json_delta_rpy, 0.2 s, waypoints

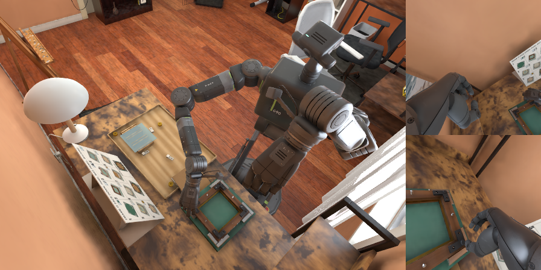R 555 -141 87, 0 0 -100, 91 42 0, 28, tips 15 25 124, 23 68 125, 6 69 125, -10 41 66, -21 39 59. L 582 35 620, 0 0 -100, -97 25 0, 6, tips 17 -32 106, 18 -62 108, 6 -43 74, -10 -41 66, -22 -39 59. Base. Camera 893 35 1145, -53 -27 -81, -56 82 8

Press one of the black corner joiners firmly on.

{"right": {"position": {"x": 2.1, "y": 3.0, "z": -0.2}, "rotation": {"roll": 0.0, "pitch": -0.2, "yaw": 0.2}, "grip": 0.31, "thumb": {"thumb_x": 0.0, "thumb_y": -0.9, "thumb_z": 0.0}, "index": {"index_x": 0.0, "index_y": 1.0, "index_z": 0.0}, "middle": {"middle_x": 1.0, "middle_y": 0.5, "middle_z": 0.0}, "ring": {"ring_x": 0.0, "ring_y": 0.2, "ring_z": 0.2}, "little": {"little_x": -0.4, "little_y": 0.3, "little_z": 0.5}}, "left": {"position": {"x": -0.4, "y": -0.2, "z": 0.3}, "thumb": {"thumb_x": -0.4, "thumb_y": 0.0, "thumb_z": 0.5}, "index": {"index_x": -0.3, "index_y": 0.4, "index_z": -0.1}, "middle": {"middle_x": 0.0, "middle_y": 0.0, "middle_z": 0.1}, "ring": {"ring_x": 0.0, "ring_y": -0.1, "ring_z": -0.1}, "little": {"little_x": 0.2, "little_y": 0.1, "little_z": 0.0}}}
